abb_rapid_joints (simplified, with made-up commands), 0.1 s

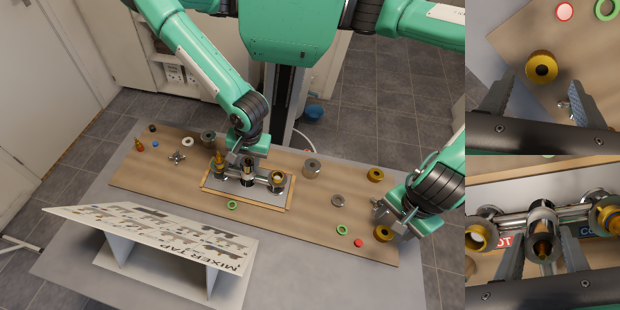R joints 117 8 -128 92 -60 59 65, 584 -3 113, 0 0 -100, 3 -100 0, 39. L joints 106 52 -123 87 -78 71 -14, 642 396 68, 0 -1 -100, -70 -72 0, 64. Torso joints 655. Base. Camera 993 107 730, -56 -21 -80, -30 95 -4
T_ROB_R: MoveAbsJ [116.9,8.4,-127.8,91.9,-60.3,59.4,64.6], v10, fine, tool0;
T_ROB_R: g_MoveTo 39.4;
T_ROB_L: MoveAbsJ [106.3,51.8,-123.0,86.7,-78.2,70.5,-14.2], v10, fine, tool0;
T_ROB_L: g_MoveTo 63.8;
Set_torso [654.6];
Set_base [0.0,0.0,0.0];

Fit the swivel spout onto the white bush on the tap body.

T_ROB_R: MoveAbsJ [115.8,8.3,-128.3,91.8,-61.0,58.6,64.8], v100, fine, tool0;
T_ROB_R: g_MoveTo 29.4;
